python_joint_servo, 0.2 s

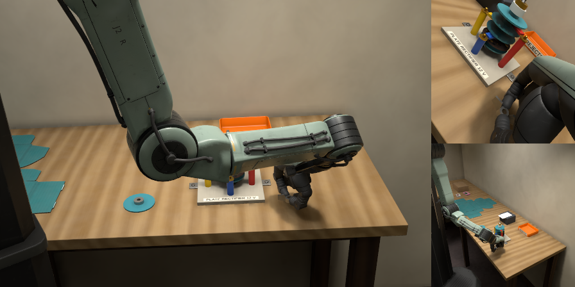R joints 13 6 80 40 -89 -95, 491 47 872, 0 6 -100, 17 98 6, 3, tips 22 39 128, 24 68 131, 8 54 76, -14 52 67. Torso joints 840. Base. Camera -135 -673 1528, 46 76 -47, 84 -54 -5
arm.servo_j([0.220, 0.106, 1.395, 0.707, -1.555, -1.650])
arm.gripper.move(0.003)
arm.move_thumb(0.022, 0.039, 0.128)
arm.move_index(0.024, 0.068, 0.131)
arm.move_middle(0.008, 0.054, 0.076)
arm.move_ring(-0.014, 0.052, 0.067)
torso.move(0.840)
base.move(0.000, 0.000, 0.000)

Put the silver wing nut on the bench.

arm.servo_j([0.228, 0.119, 1.326, 0.700, -1.511, -1.695])
arm.gripper.move(0.000)
arm.move_thumb(0.023, 0.048, 0.124)
arm.move_index(0.026, 0.058, 0.125)
arm.move_middle(0.008, 0.053, 0.077)
